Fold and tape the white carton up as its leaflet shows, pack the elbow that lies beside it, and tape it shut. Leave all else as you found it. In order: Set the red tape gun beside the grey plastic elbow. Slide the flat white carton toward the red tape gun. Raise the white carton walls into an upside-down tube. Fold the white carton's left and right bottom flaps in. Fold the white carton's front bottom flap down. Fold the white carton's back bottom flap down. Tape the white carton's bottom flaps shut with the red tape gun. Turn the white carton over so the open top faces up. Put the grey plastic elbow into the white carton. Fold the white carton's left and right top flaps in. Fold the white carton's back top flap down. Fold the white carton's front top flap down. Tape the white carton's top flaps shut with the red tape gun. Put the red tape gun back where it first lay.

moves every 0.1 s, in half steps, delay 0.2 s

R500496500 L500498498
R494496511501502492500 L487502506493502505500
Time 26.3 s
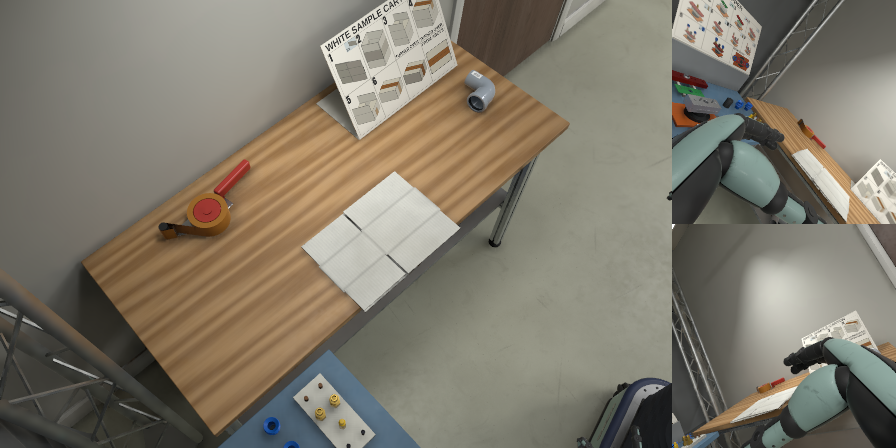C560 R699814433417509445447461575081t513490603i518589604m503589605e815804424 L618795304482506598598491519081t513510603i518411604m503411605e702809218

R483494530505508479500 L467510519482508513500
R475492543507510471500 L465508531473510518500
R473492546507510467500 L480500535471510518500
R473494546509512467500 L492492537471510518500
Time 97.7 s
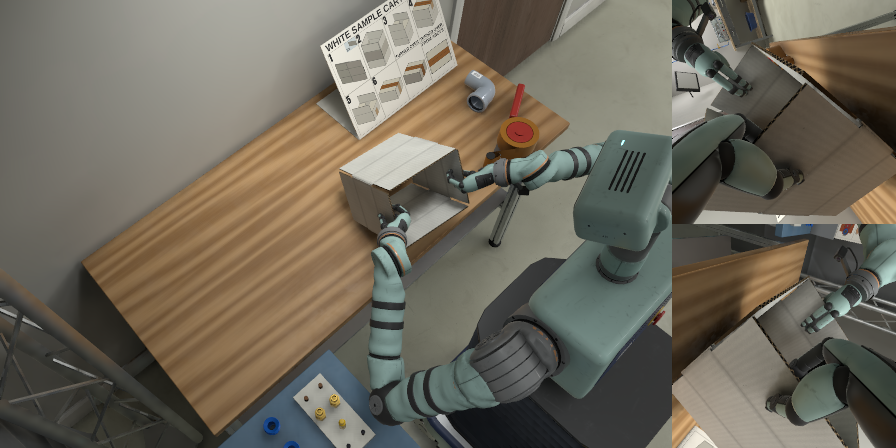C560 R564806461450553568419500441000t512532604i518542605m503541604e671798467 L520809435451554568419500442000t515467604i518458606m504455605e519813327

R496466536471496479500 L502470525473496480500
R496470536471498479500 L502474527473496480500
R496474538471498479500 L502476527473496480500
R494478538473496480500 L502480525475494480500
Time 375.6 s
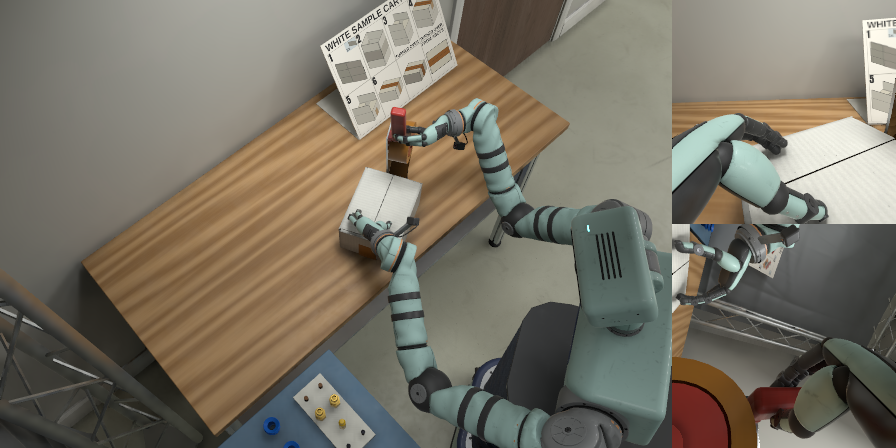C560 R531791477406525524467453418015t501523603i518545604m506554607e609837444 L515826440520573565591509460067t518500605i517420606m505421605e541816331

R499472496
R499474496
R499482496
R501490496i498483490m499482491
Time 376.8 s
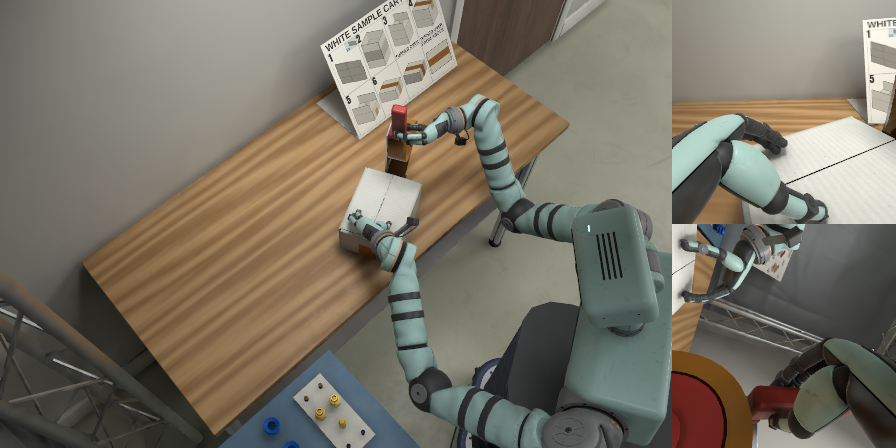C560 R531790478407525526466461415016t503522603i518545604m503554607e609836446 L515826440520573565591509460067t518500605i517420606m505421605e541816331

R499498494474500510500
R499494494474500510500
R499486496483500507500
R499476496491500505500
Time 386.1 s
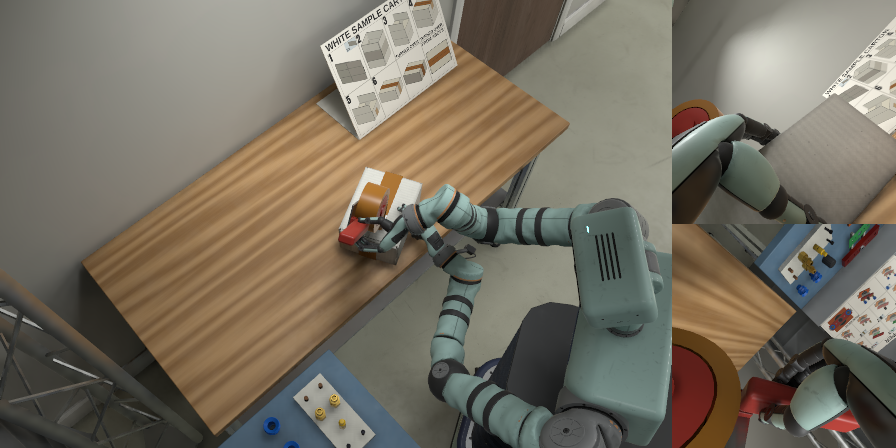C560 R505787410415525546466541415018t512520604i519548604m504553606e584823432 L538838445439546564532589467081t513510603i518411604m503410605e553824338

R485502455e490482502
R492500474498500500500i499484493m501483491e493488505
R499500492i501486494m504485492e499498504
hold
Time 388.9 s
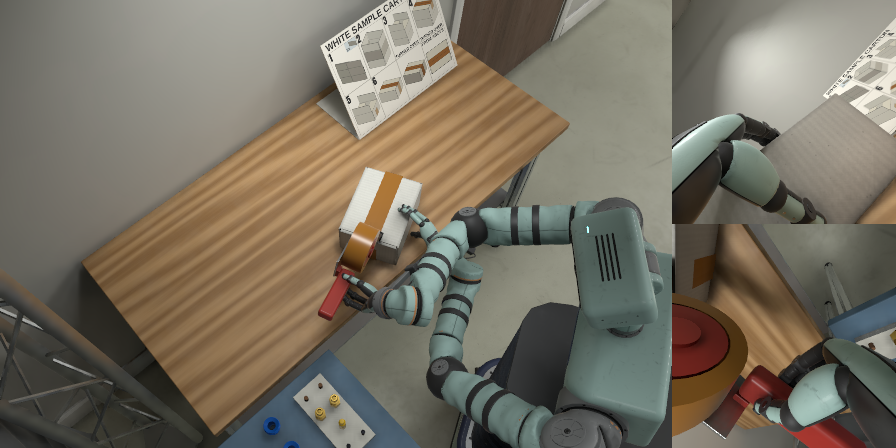C560 R496807388421505561492598482016t521523604i516551605m503551605e569803420 L538838445439546564532589467080t513506605i518413605m503413605e552822339

R500524490530500488500t498527489i500483493 Li500511502m500512501
R499522492530500488500
R499516494530500488500t495526490i498482493m501490495 Lm500512501
R501512496528500488500 L502504498i499511502m500512501
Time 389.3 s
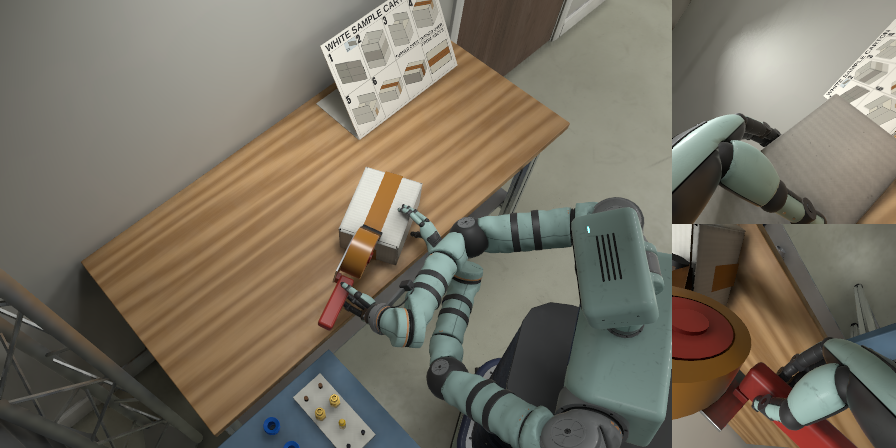C560 R495813385421498561502600505014t523524604i518552606m503550604e568802414 L538838445439546565532589467079t513506605i518414605m503414605e552822339

R502504498517498493500t493526490
R502498498 Li499511502m500513500
Rt491525490i501481492 Li499512502
Rt490525490
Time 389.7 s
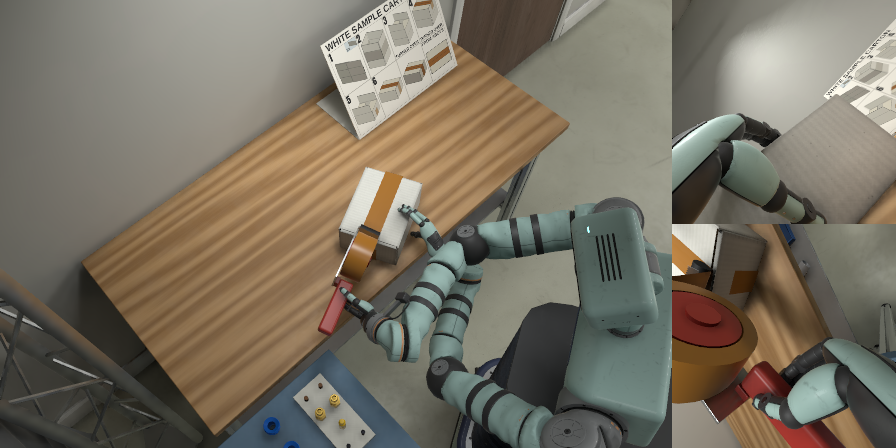C560 R495815385421493560508597521013t524525604i516552606m503549604e568802409 L538838445439546565531589467079t513506605i518414605m503414605e552822339

Rt489525490i499480492
Li500512503
R503496496502500498500t487525490 Lm500513500
R499496492
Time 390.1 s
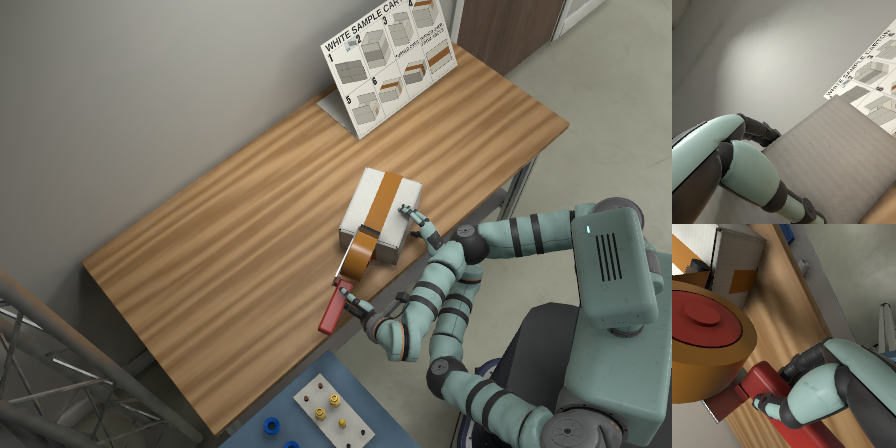C560 R495815385420493560508598521013t523525604i516552606m503549604e568802409 L538838445439546565531589467079t513506605i518415605m503415605e552822339

R496496487504500499500t488525489i504480492
R496494485506500499500
R496496485504500499500t487525489 Li499512502
R496502485
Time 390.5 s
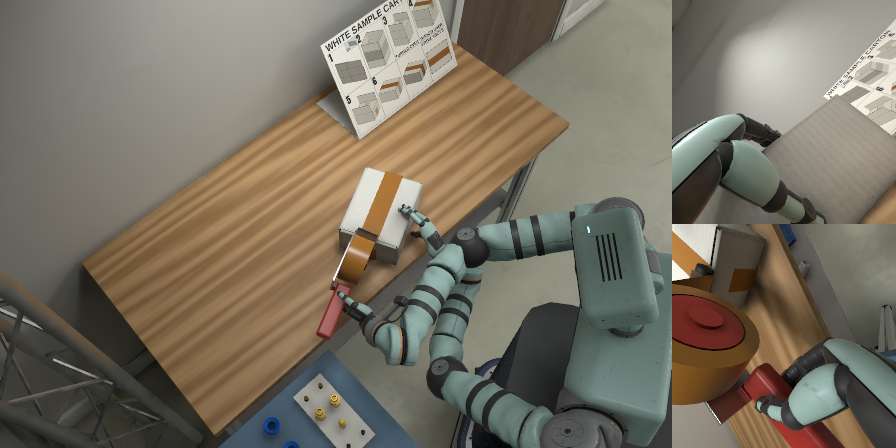C560 R494815382421493560509597523014t520525604i516553606m503549604e568801407 L538838445439545565531589467079t513506605i518415606m503415605e552822339

R496506485 Li499512501m500513500
R496506485t486526489i498481492e497486483
R498506488e494484487 Li500513502
R501508492e495488491
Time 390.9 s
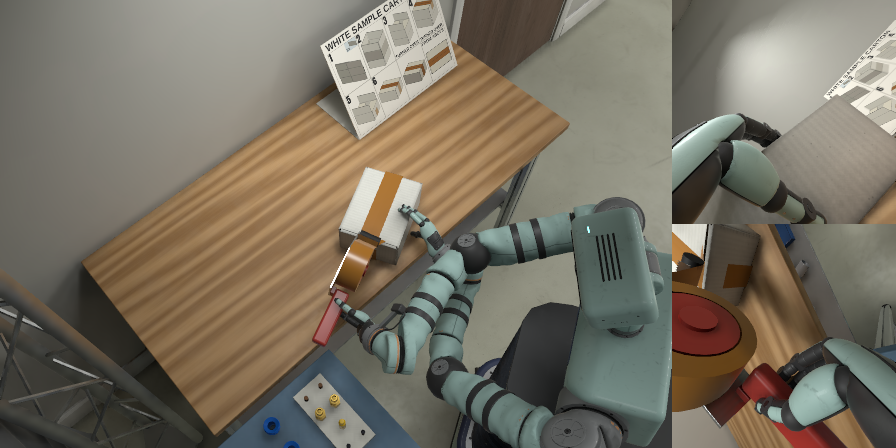C560 R493817379421493560509597523015t519524604i519553606m503550605e567800402 L538838445439545565531589467078t513506605i518415605m503415605e552822339

R501510496e497490493
R500510498e497492491 Lm500514500
R502512498e499492494
R504514501e498494498
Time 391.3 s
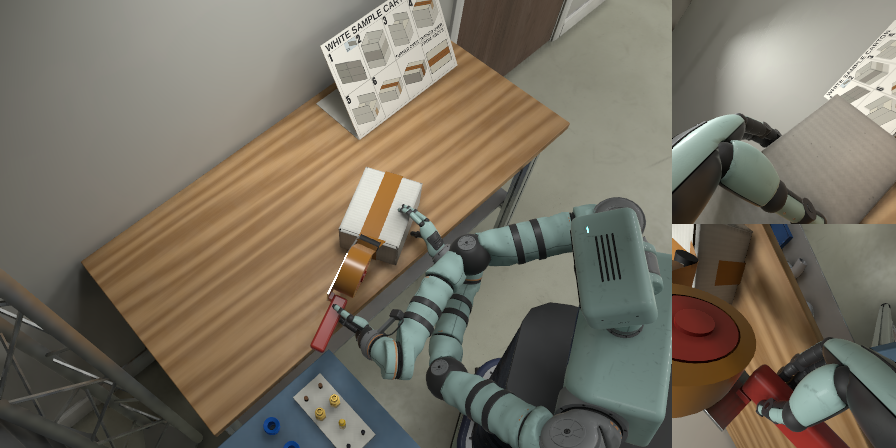C560 R492820377421493560509597524015t517523605i518552606m503550605e566797400 L538838445439545565531589467078t513506605i518415605m503415605e552822339

R505510505502500498500e498496502
R505504509
R505496509
R505490509
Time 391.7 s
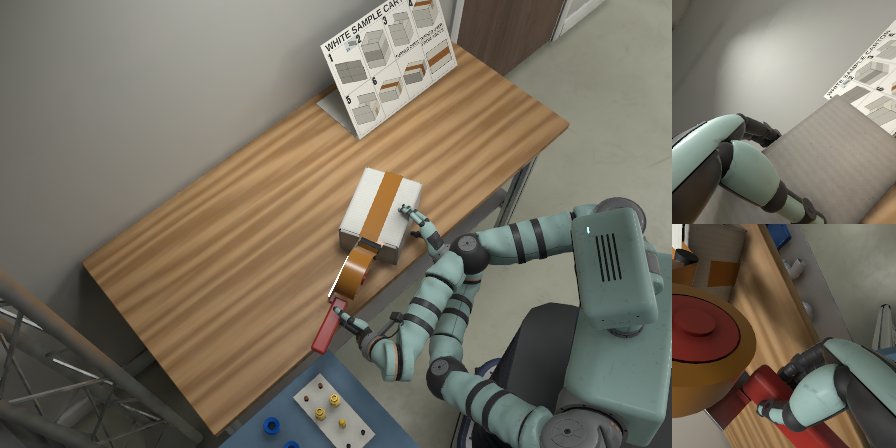C560 R492823378421493560509597524015t517523605i518552606m503550605e566797400 L538838445439545565531589467078t513506605i518415605m503415605e552822339

R505488507
R505490505
R505488505
R505484507504500499500 Li499513502
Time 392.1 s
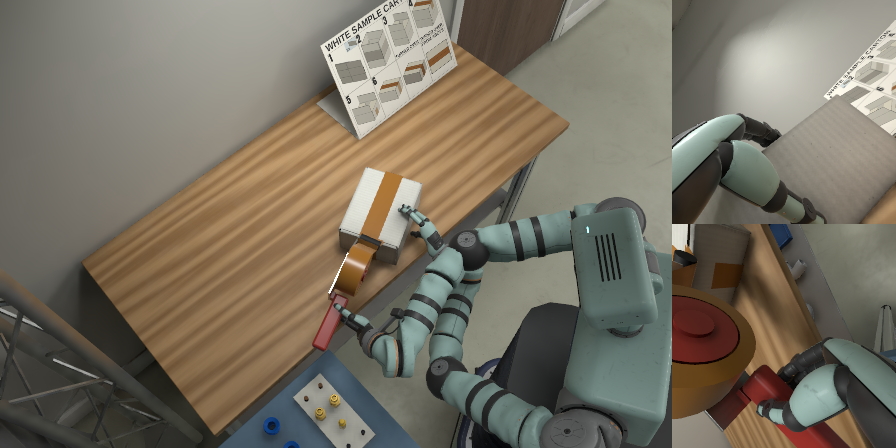C560 R493822379420493560509597524015t517523605i518552606m503550605e566797403 L538838445439545565531589467078t513506605i518415605m503415605e552822339

R503482505
R503482505
R505482505
R505482505
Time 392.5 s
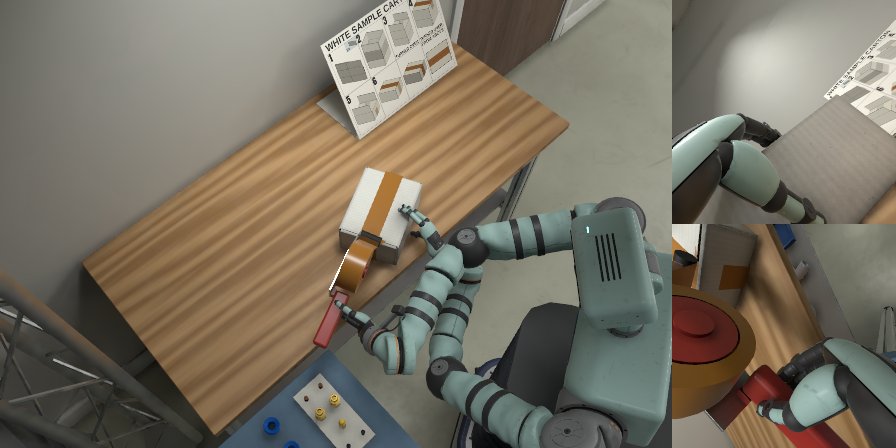C560 R493819380420493560509596525015t517523605i518552606m503550605e566796404 L538838445439545565531589467078t513506605i518415605m503415605e552822339

R503486505
hold
R502494500 Li499513503
Ri499480492m501491496
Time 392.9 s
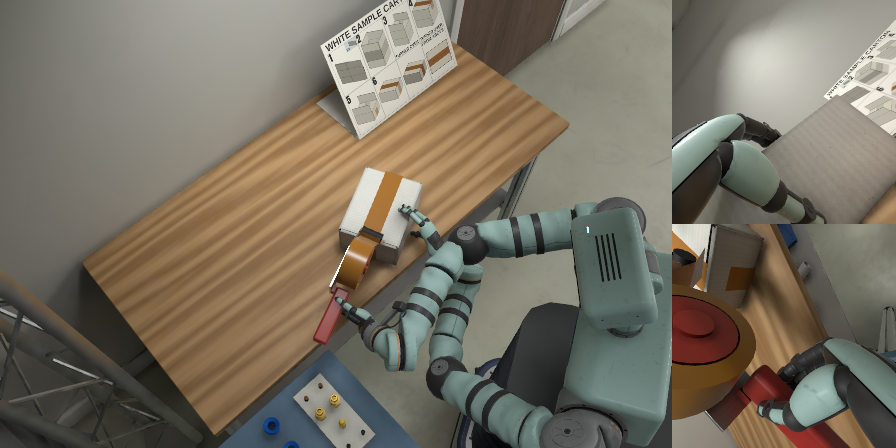C560 R494817381420493560510596525015t516523605i518552606m503550605e566795406 L538838445439545565531589467078t513506605i518415605m503415605e552822339

hold
hold
Ri493485494 Li500513502
R504496503t496528489i492489495m500488495
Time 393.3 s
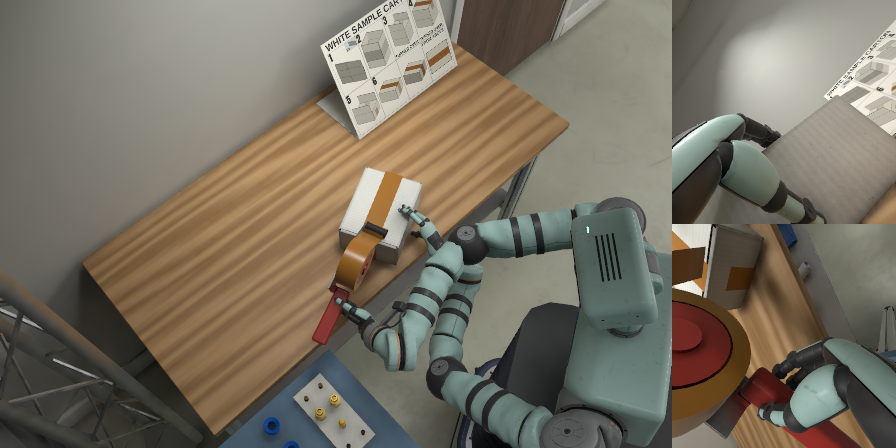C560 R494817381420492560509596525016t512522605i525549605m504551605e566795405 L538838445439545565531589467078t513506605i517415606m503415605e552822339

Rt502527490m500486494
Rt506525491i497486494 Li500513501
R504496501t506525491i498483493 Lm500513500
hold
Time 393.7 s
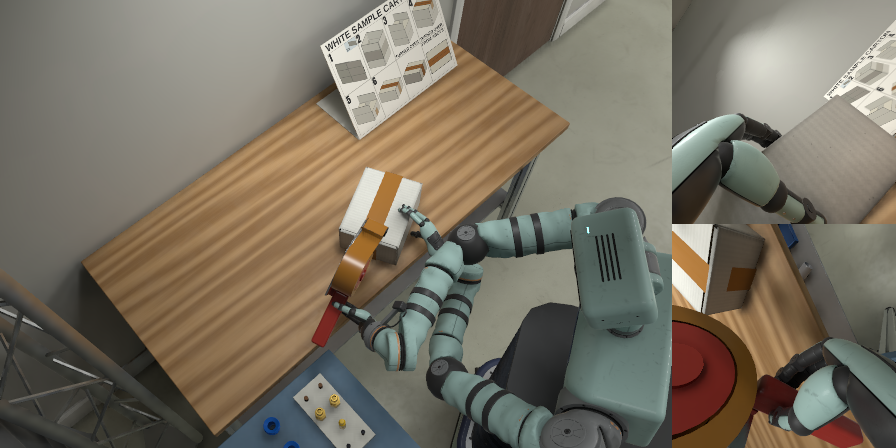C560 R494817381420492560510596525016t505524604i519551606m504554606e566795406 L538838445439545565531589467078t513506605i518416606m503415605e552822339

Li499512502
R502496500t499527489i498480491m500490495
hold
hold
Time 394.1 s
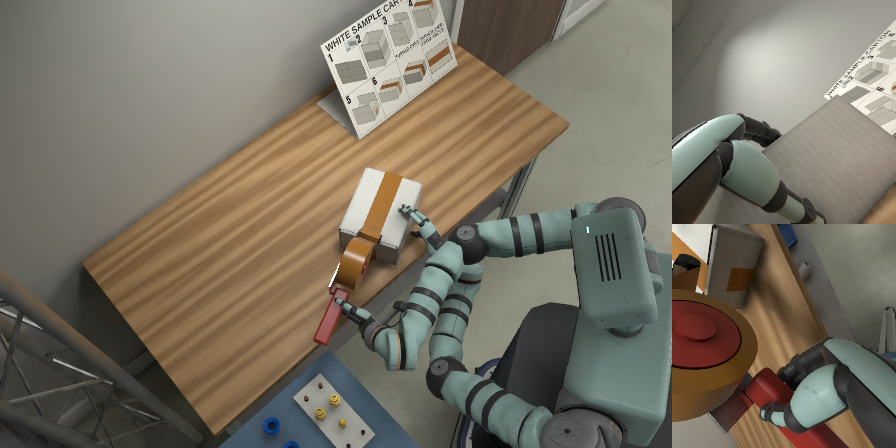C560 R494817381420493560510596525016t513522605i518553606m504550605e566796406 L538838445439545565531589467078t513506605i518415605m503415605e552822339

hold
R499480494491500503500
R494464485483500505500
R492458485483500507500
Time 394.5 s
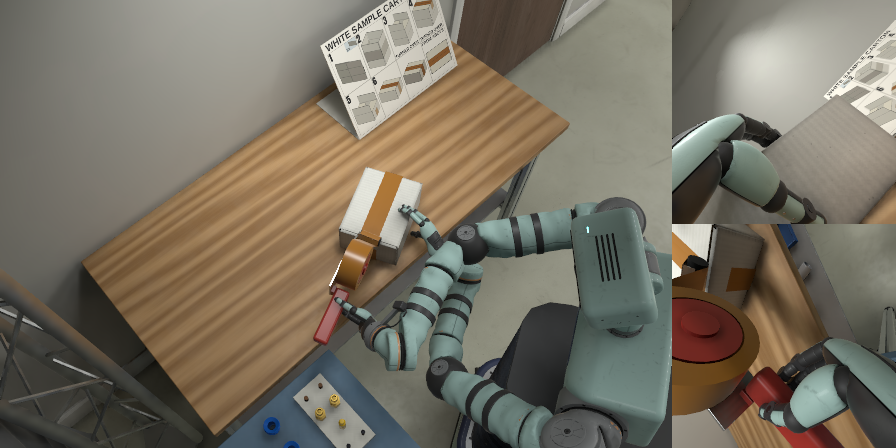C560 R494817381421493560509597523016t514523605i518553606m503550605e566796406 L538838445439545565531589467078t513506605i518415605m503415605e552822339

R494458489480500509500
R499456494476500510500
R502454498474500510500t494527489i498478491m501492497 Li500512503
R504452503474500510500
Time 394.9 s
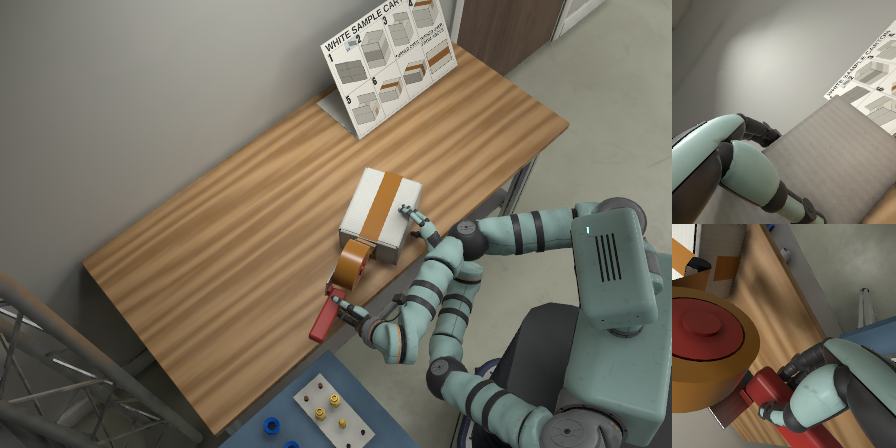C560 R492808378421498561503600507016t514523605i518553606m503550604e565792406 L538838445439545565531589467078t513506605i518415605m503415605e552822339

R503452507474500512500
R503452507474500512500
R505452505474500512500t499528489i492484493
R505452507474500512500 Lm501513501
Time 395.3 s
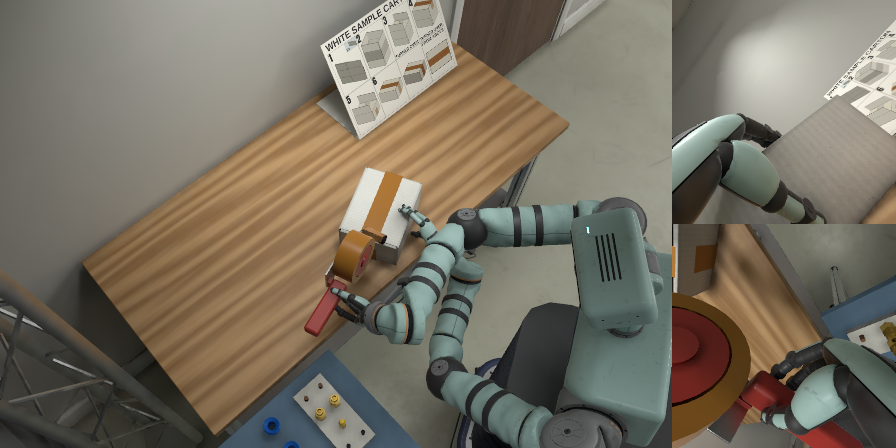C560 R492799379421505561494599485016t510521605i525548605m503551605e565789412 L538838445439545565531589467078t513506605i518415606m503415605e552822339

R505452507472500512500t501529489i492483492m501491496 Li499513502
R506452511472500510500
R509454518474500510500 Li499513501
R513456530472500512500t501529489i491482491m500492497 Lm500512500
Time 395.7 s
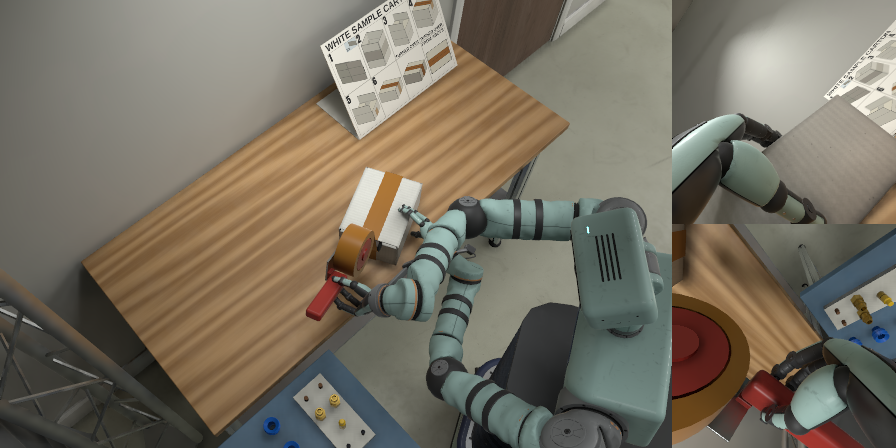C560 R493789380420511559485592463016t511521605i525549605m504550605e565787417 L538838445439545565531589467078t513506605i518416606m504415606e552822339

R518456541470500513500 Li500512501
R521454548470500513500
R522456554470500513500
R524456556470500513500t500529489i494479490m500494498
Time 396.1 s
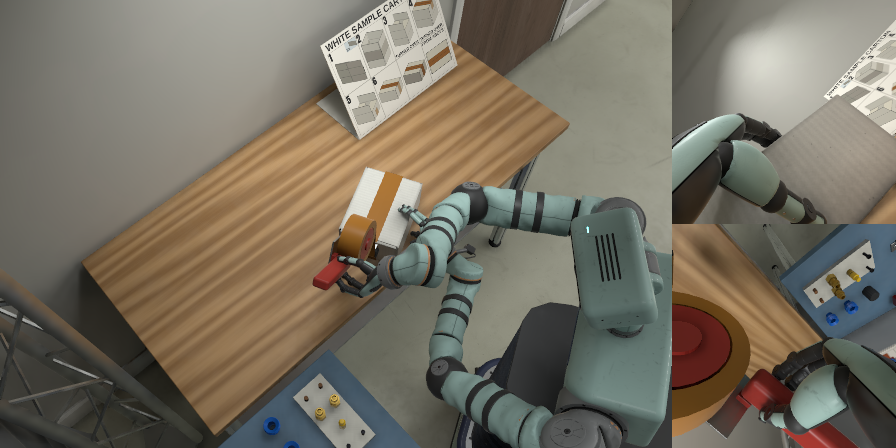C560 R496780387419517555477578442016t513521605i523550606m504549605e567787427 L538838445439545565531589467078t513506605i518416605m504415606e552822339

R526456557470500513500 Li499512502m500512500
R525460559468502511500t500530488i496480490m500494497
R525466561470502512500t498529489i501481492
R528474567474500510500 Li500512503
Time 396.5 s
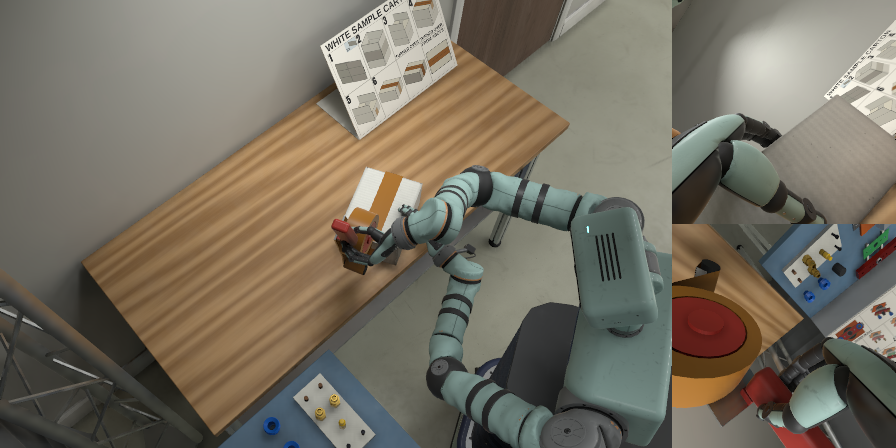C560 R501772400416522550470558424016t517521605i515552606m504548605e573790440 L538838445439545565531589467078t513506605i518416605m504415605e552822339

R533482576478500509500t493528489i500478491m500496498
R534488580480500509500i497477490
R534492582483500507500t497527489i498478490m500493497 Lm500512499
R534494582483502507500e553538539
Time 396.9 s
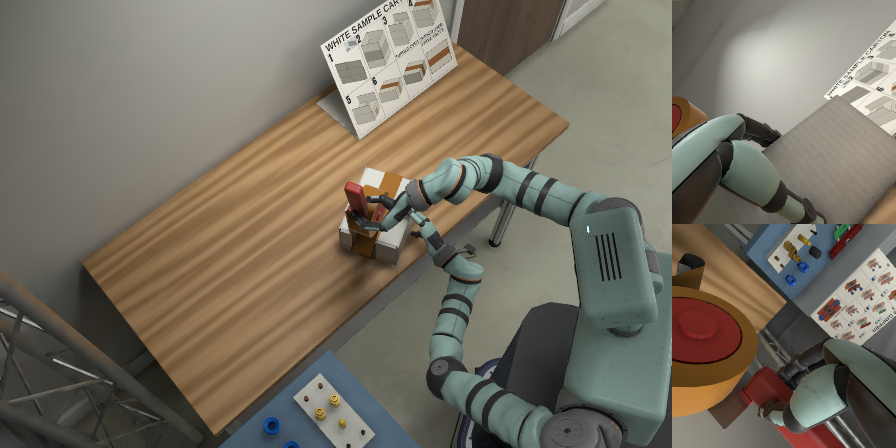C560 R507767415414525545466539414016t514523605i516553606m504550605e582795452 L538838445439545565531589467078t513506605i518415606m503415605e552822339

R534494582483502507500e552540530
R534494582481500507500
R534494582481500507500 Li500513502
R536498582483502507500 Lm500512500
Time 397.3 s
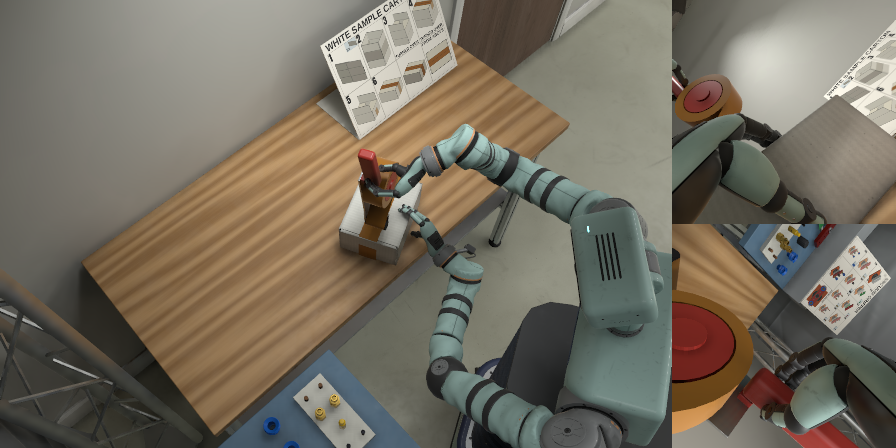C560 R514766434413527541464523409016t512523604i521552606m505551606e594802461 L538838445439545565531589467078t513506605i518415606m503416605e552822339

R536500582483502507500t501527489i495478490e547534513
R535504584487502506500e541532508
R535508586491502503500 Lm501512501
R535512588493500503500
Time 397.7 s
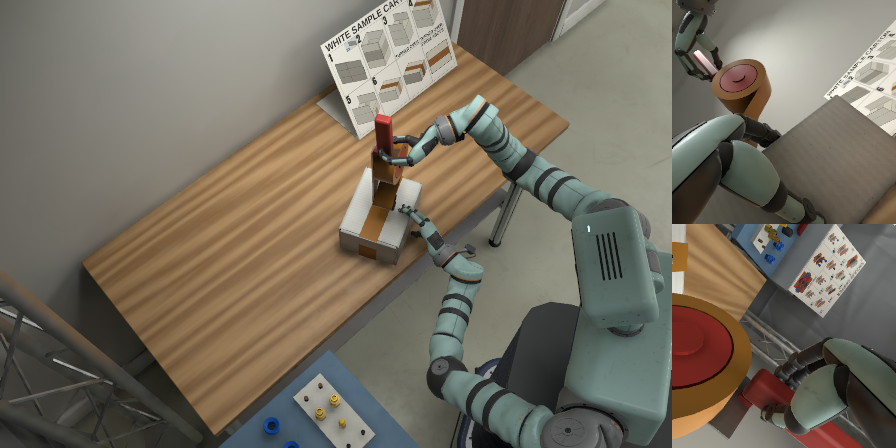C560 R522767453411527537463507407016t512522604i521551606m505551606e606809466 L538838445439545565531589467078t513506605i518415605m503416605e552822339

R537514589493500503500t503528489i496479490
R539516589494502501500e532516505 Li500512501
R537516589494502501500
R534518582493500503500
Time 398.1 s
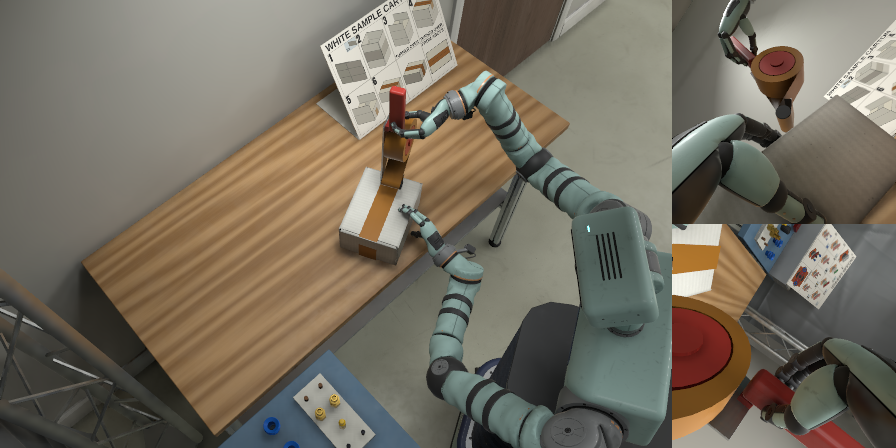C560 R530771473411527535463501407016t511522604i519551606m505551605e617813469 L538838445439545565531589467078t513506605i518416605m503415605e551822339

R533518576495502503500t503528489i499480491
R527520563496502501500 Li500512502
R522522552496500499500
R518524543496500501500t503528489i503482493
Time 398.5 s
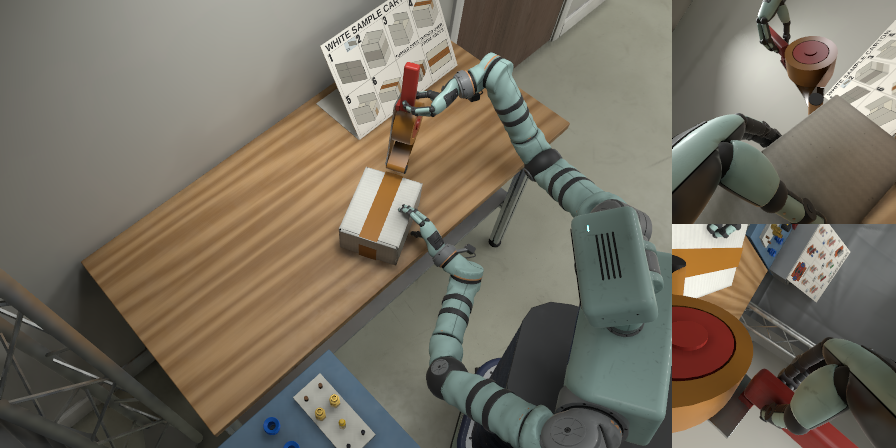C560 R537776492410527534463495407016t512522604i515551605m505551605e623815470 L538838445439545565531589467078t513506605i518416605m503415605e551822339

R515524535 Li500512503
R509514518
R504502503500502500500i499480491
hold
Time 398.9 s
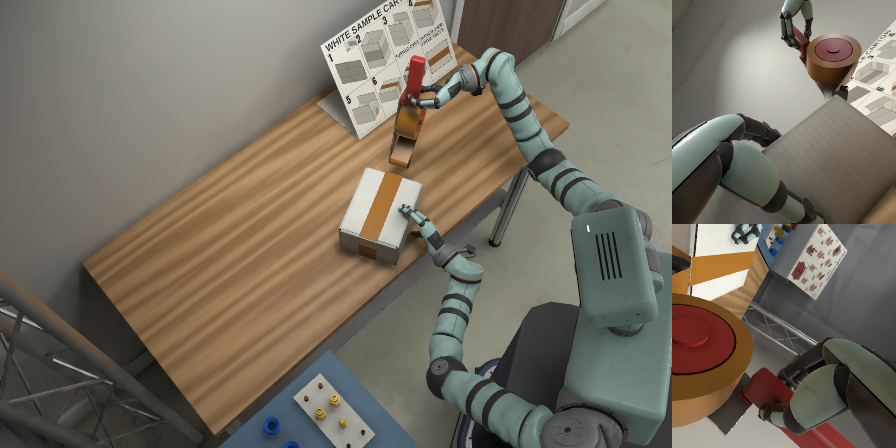C560 R541782501410527533464492407016t514522605i518551606m505550605e625816471 L538838445439545565531589467078t513506605i518415605m503415605e551822339

Ri496479490
Ri490479489
Ri493480490m499490496
R499494496498500500500i498481491m499492496
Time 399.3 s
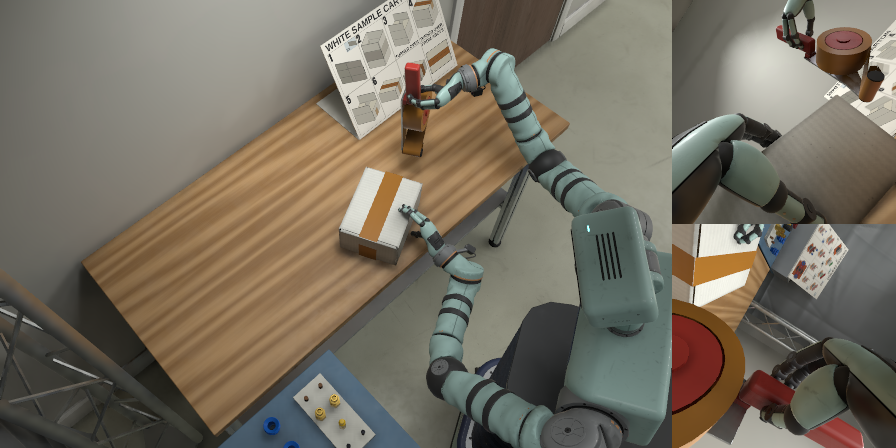C560 R541782501410527534463492407016t512522604i520550605m505552606e626817470 L538838445439545565531589467078t513506605i518415606m503415605e551822339

Rm500494497
R501494496 Li500513502
Ri493479490m500493497
hold
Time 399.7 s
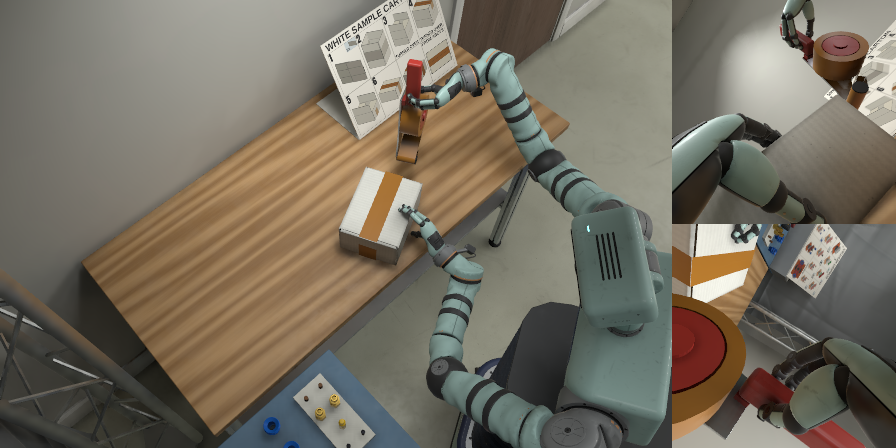C560 R541782501410528533463491407016t514521605i524549605m504551605e625817470 L538838445439545565531589467078t513506605i518415606m503415605e551822339

hold
R499512494t504529489i497480491
R498526490498500502500e493526483 Li500512501
R496528487495500503500
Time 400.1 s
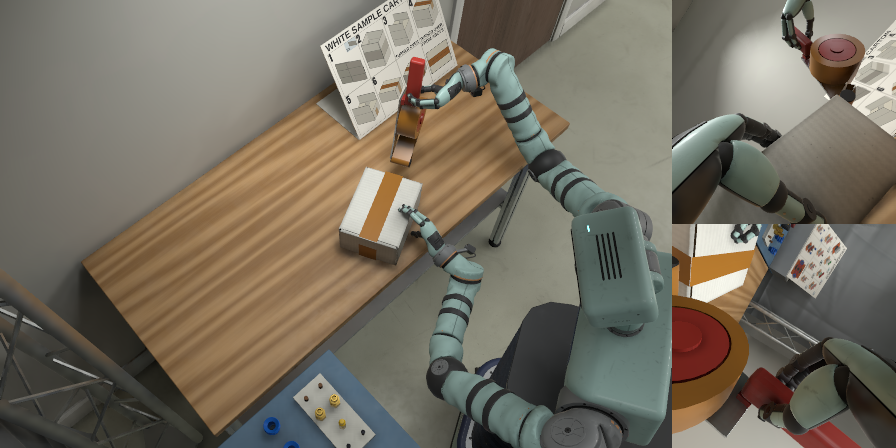C560 R540782500410527533463491407016t514521605i518550605m504550605e625817470 L538838445439545565531589467078t513506605i518416605m503415605e551822339

R495524483496500501500
R493518479496500501500 Li500512502
R492512472496500501500
R489506468496500501500t500529488
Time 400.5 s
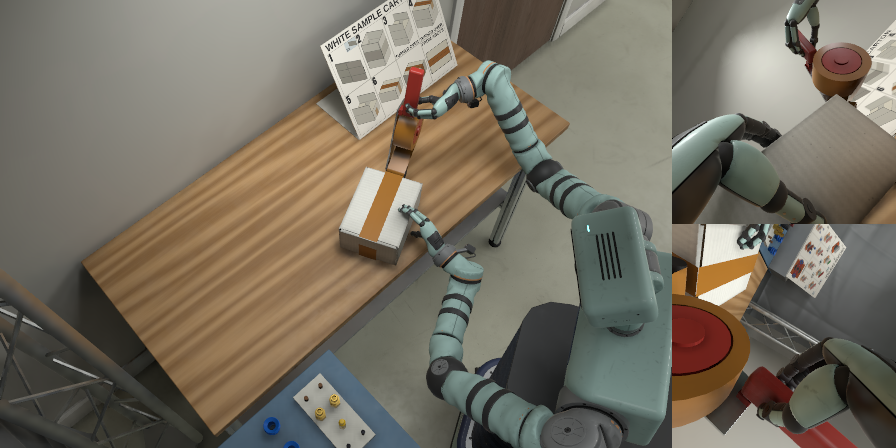C560 R539789498410527533463488408016t515522605i518551606m504550605e625823467 L538838445439545565531589467078t513506605i518416605m504415605e551822339

R487502466496498501500 Lm500512500
R489500466496498501500
R489498468495500503500 Li500512503
R489496468495500503500
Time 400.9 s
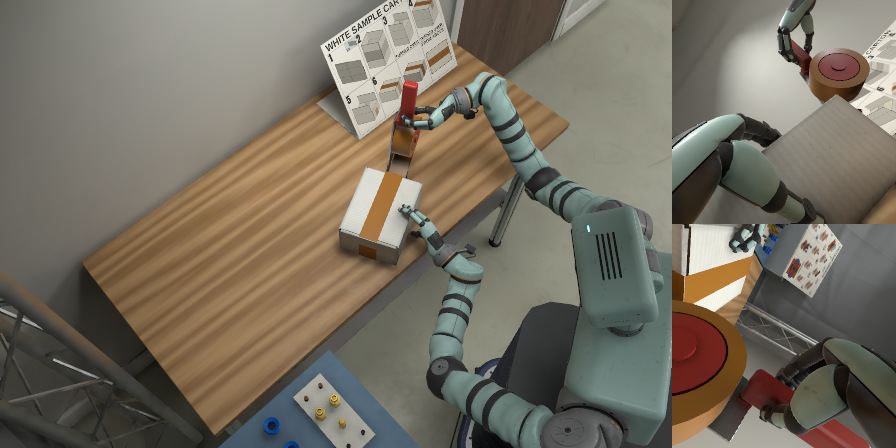C560 R537791491409527531464484408016t512522604i518550605m504551605e624827464 L538838445439545565531589467078t513506605i518415605m503415605e551822339

R489496468496500501500t506528489i499481491m500490496
R489498468496500501500
R490498472496500501500t509528489i500483492e486512484
R495496481t511529489i503486494
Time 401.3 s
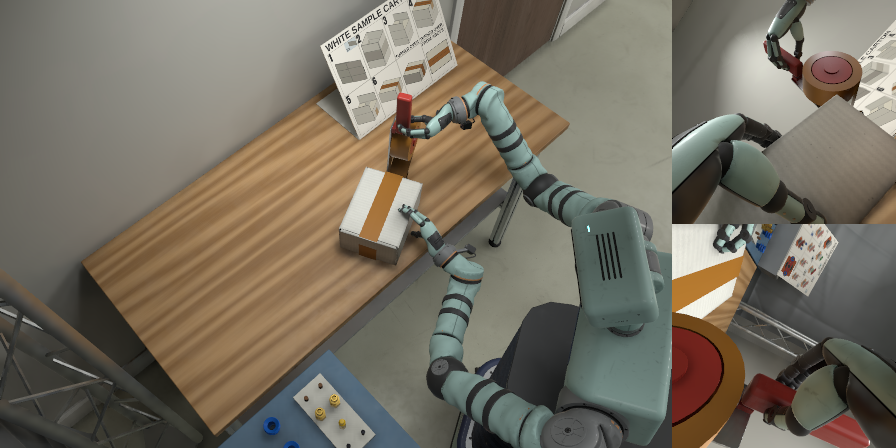C560 R534791484409527531463481409017t508522604i514549605m504552606e623830461 L538838445439545565531589467078t513506605i518415606m503415605e551822339

R497494491498498502500 Li500512502
hold
Rt513529489i501485494
R501496496498500502500t513534486i501483492m500488494
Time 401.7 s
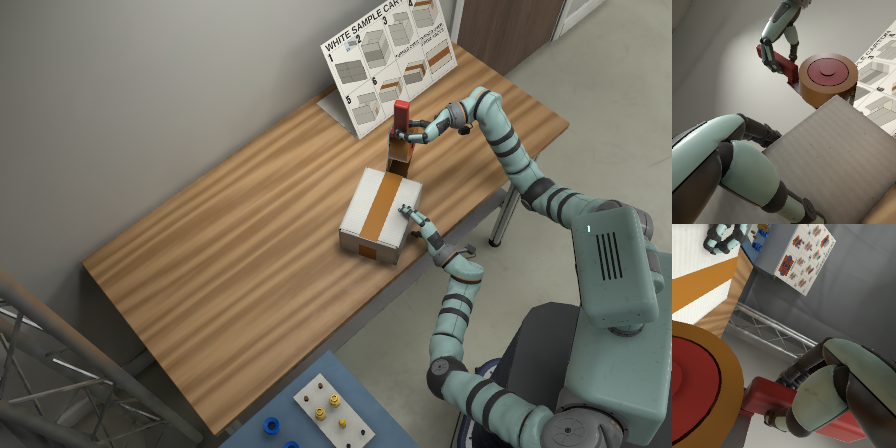C560 R533791482409527530464479409017t507521604i516549605m504552606e622831459 L538838445439545565531589467078t513506605i518415606m503415605e552822339

R499496492487500506500t513536484i501481491m500487494 Li501512501
R496496487474500510500t514537483 Lm501511500
R497496483468500513500t515536483m501486493
R497496483465500515500i500481490 Li500512502
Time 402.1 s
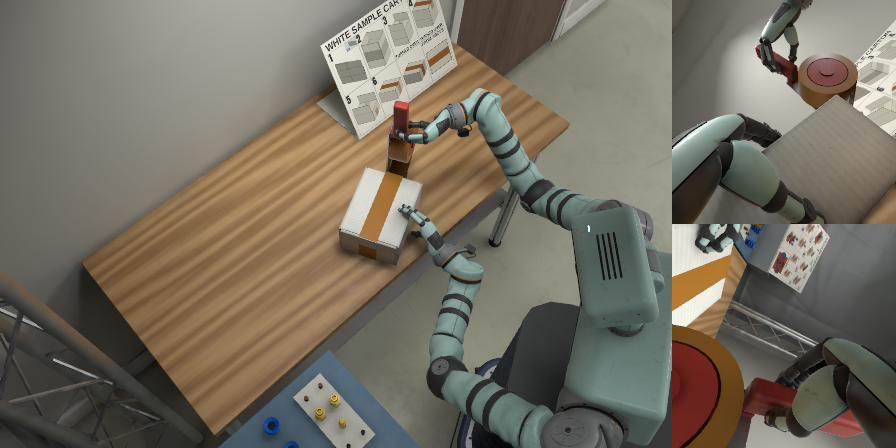C560 R533791481408526528465473411016t506522604i516548605m503553606e622832458 L538838445439545565531589467078t513506605i518416605m503415605e552822339

R495496483465500515500t519536483
R494494485470500513500
R498486490481500507500t523536483i500483491m498484492
R499478494t526536483
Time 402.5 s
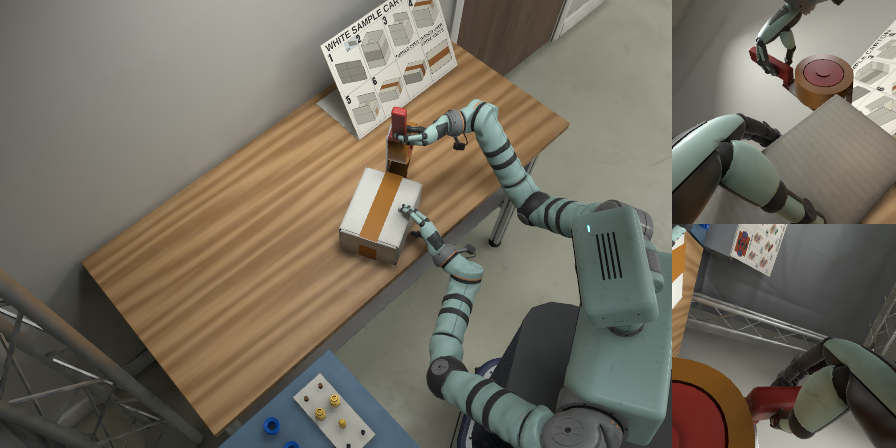C560 R531791478405523523468449420015t501523603i517546604m507554606e620837452 L538838445439545565531589467078t513506605i518415605m504415605e552822339

R501474496 Lm500512501
R501474496e488492502
R501474496t527537482i500485492m497483491 Li500512503
R501474496
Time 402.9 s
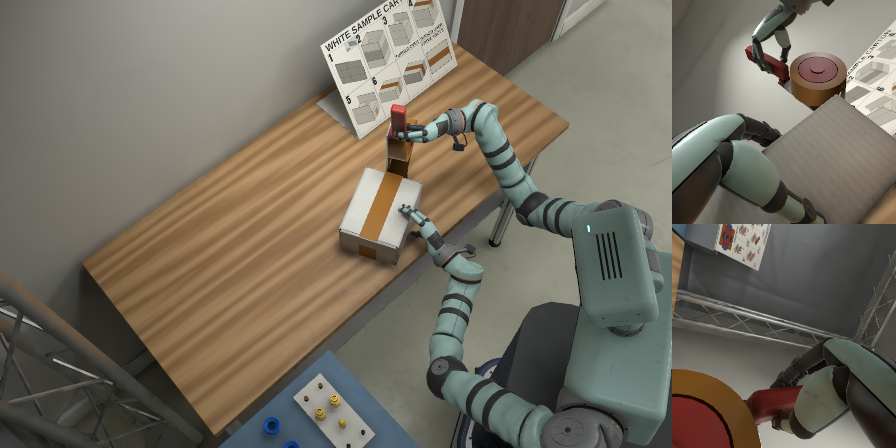C560 R531788477405523522469445423014t500523602i516545604m507554606e619837451 L538838445439545565531589467078t513506605i518415605m503415605e552822339

R501482496
Ri499485492m500484492 Li500513502
hold
Rm500482491
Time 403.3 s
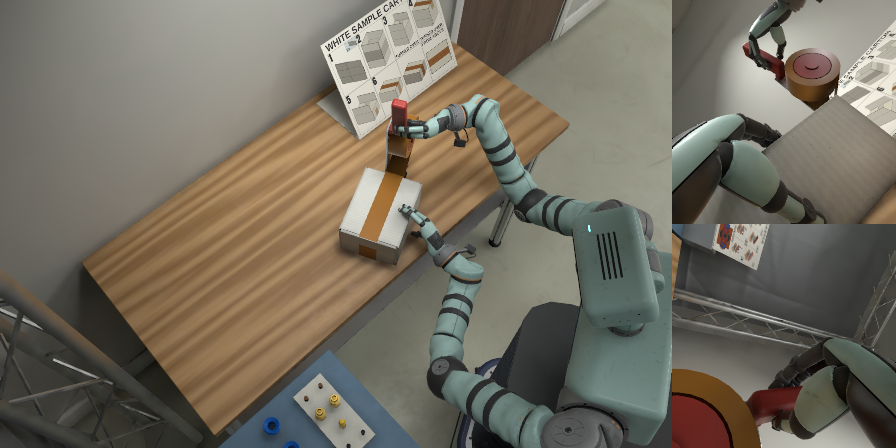C560 R531784477405523522469445422014t499522603i518544603m504555607e617835453 L538838445439545565531589467078t513506605i518415606m503415605e552822339

R501494496i500486492m499481490
R502492500504498499500
R506490503513500496500m496481489
R507488505517500495500i501487494m495481490
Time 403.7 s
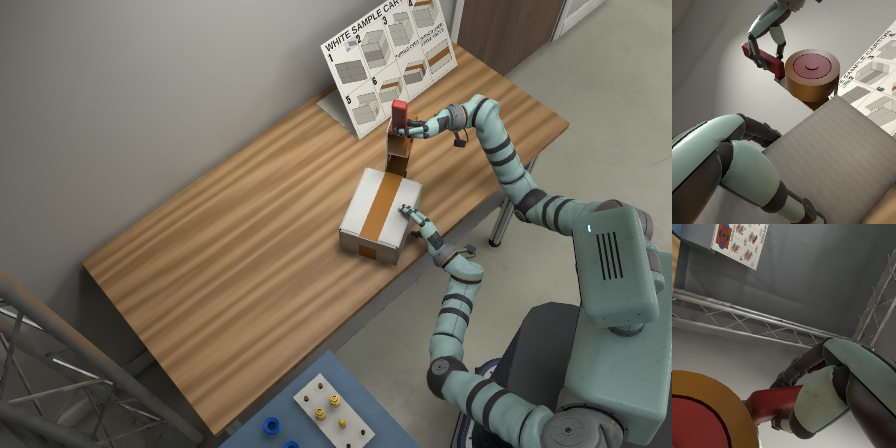C560 R531784477405523522469445422014t500522603i516545604m509552606e617835453 L538838445439545565531589467078t513506605i518415605m503415605e552822339

R507488505519500493500
R504486503519500493500m498483491
R502486500519500493500m500484491
R502486500517500493500
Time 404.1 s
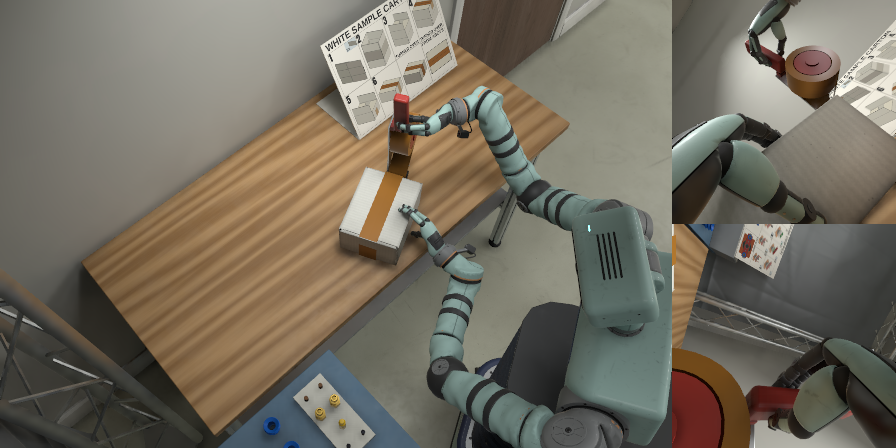C560 R533783479406525525466459415016t503521603i516546604m504553606e619831457 L538838445438545565531589467078t513506605i518416605m503415605e552822339

R502486500518500491500t521539481i500484492m497482490
R499486494517500493500m500485492 Li499512502
R498488490517500493500t520539481i499482491m501486493e493486509
R496490485517500493500t517539481i496480489 Lm501511500
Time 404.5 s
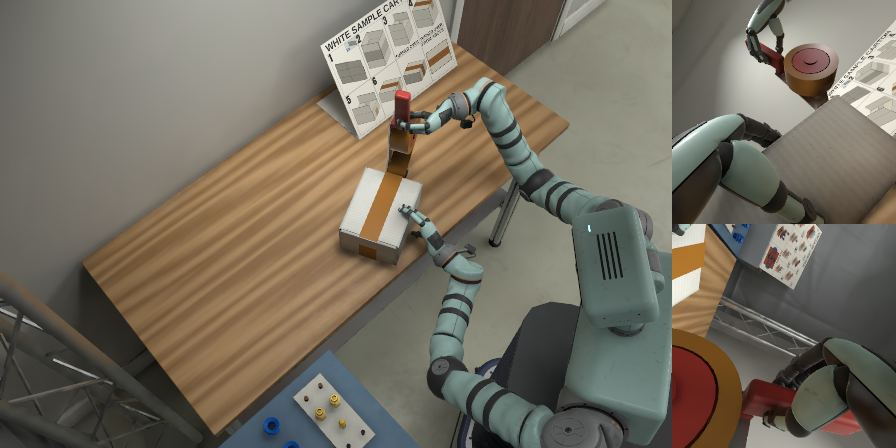C560 R533780480408527529464476410017t509520605i519546604m502552606e620826462 L538838445438545565531589467078t513506605i518416605m503415605e552822339

R495490483515500494500 Li500512502
R492494476511500496500i498481490m503488494
R489498468507498497500i499482491
R485498465507498497500
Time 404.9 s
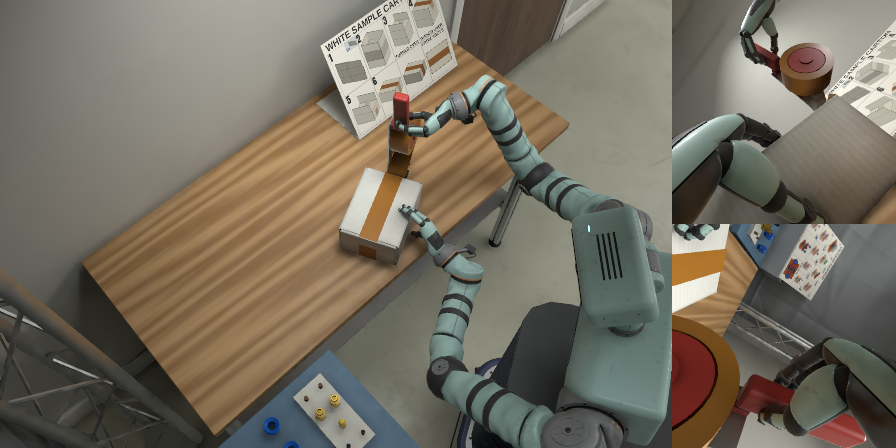C560 R532779477410527533463491408017t513519605i517547605m501551605e620823465 L538838445439545565531589467078t513506605i517416605m504415605e552822339

R485498465507500497500m501486493 Li500512502
R487498466506500499500
R487498466504500499500
R485498463505500497500m499484492
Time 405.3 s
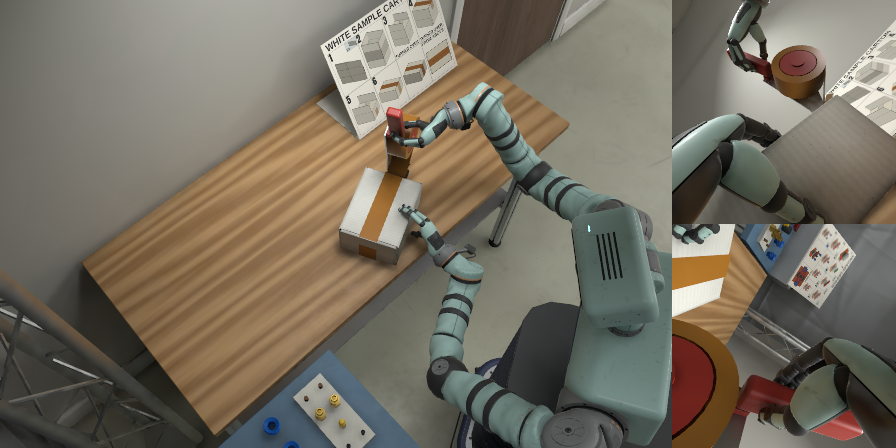C560 R529779470410527535463498407018t512520605i518547605m504552606e618822465 L538838445439545565531589467078t513506605i518415605m504415605e552822339

R485498463505500497500e481502491
R487498466504498499500
R487498466504498499500m502486493
R485498465504500499500
